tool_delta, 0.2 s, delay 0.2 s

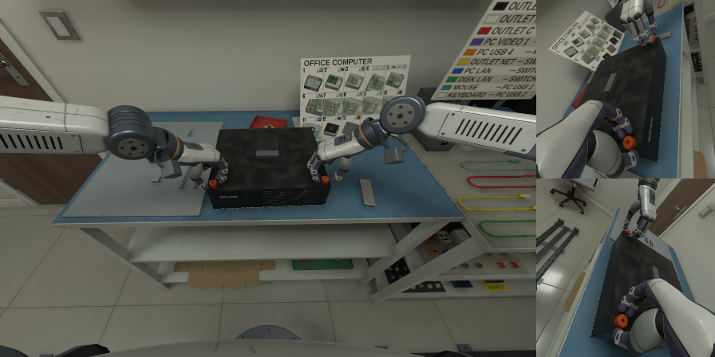R 156 395 359, 0 100 0, -97 0 25, 25, tips 15 27 124, 24 67 125, 6 67 125, -10 40 66, -22 39 60. L -148 395 344, 0 100 0, -75 0 -66, 26, tips 15 -26 124, 23 -67 126, 6 -67 125, -10 -40 66, -22 -40 59. Base. Head 1 48. Camera 505, 0 74 67, 100 0 0

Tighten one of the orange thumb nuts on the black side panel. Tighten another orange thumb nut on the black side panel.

R500501500500500439500t500500500i500499500m500500500r500500500l501500499 L500500501500501438501t500501500i500500500m500500500r500500500l500500500 B500500500
